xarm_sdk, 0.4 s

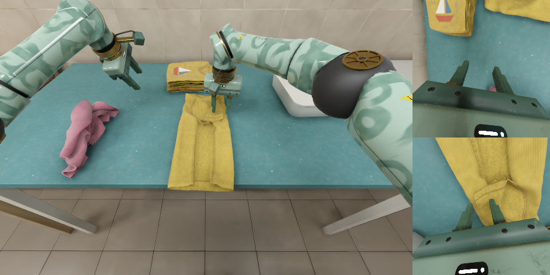R 678 -51 53, 0 0 -100, 14 99 0, 36. L 741 237 136, 44 -14 -89, -90 -1 -44, 55. Base. Head 0 49. Camera 225 0 417, 66 0 -75, 0 -100 0
right.set_servo_cartesian([677.8, -51.0, 53.1, 179.8, -0.1, 171.7])
right.set_gripper_position(280)
left.set_servo_cartesian([741.5, 237.2, 135.6, -153.4, -7.5, -93.3])
left.set_gripper_position(423)
base.move(0.0, 0.0, 0.0)
head.move(0.0, 48.7)

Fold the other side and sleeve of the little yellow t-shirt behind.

right.set_servo_cartesian([677.9, -50.4, 32.3, 179.8, 0.0, 171.7])
left.set_servo_cartesian([741.9, 237.0, 135.3, -153.5, -7.5, -93.3])
left.set_gripper_position(427)
base.move(0.2, 0.0, 0.0)
head.move(-0.1, 48.8)
